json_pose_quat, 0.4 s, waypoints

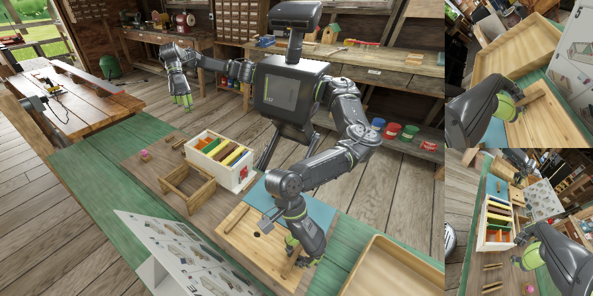R 442 -245 251, 0 1 -100, 51 86 1, 27, tips 15 26 125, 24 67 126, 6 68 126, -10 41 66, -22 39 59. L 637 346 82, 9 -9 -99, -1 -100 9, 10, tips 15 -30 124, 24 -54 124, 6 -55 124, -9 -40 58, -21 -40 53. Base. Camera 917 359 646, -58 -51 -63, -64 77 -4
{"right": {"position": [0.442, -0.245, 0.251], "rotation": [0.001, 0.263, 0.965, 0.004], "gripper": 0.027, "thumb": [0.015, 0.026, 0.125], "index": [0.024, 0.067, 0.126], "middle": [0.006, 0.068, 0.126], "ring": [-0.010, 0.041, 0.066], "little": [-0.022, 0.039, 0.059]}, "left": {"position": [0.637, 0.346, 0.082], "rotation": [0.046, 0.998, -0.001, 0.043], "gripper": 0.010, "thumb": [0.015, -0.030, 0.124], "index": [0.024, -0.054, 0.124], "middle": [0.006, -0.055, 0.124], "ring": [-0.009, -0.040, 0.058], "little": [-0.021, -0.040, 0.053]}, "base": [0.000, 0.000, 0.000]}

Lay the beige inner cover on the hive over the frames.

{"right": {"index": [0.024, 0.068, 0.126], "middle": [0.006, 0.067, 0.126], "ring": [-0.010, 0.041, 0.065], "little": [-0.021, 0.039, 0.058]}, "left": {"position": [0.637, 0.346, 0.087], "rotation": [0.047, 0.998, -0.001, 0.043], "gripper": 0.000, "thumb": [0.017, -0.053, 0.116], "index": [0.022, -0.045, 0.121], "middle": [0.006, -0.045, 0.120], "ring": [-0.010, -0.043, 0.056], "little": [-0.021, -0.042, 0.051]}}
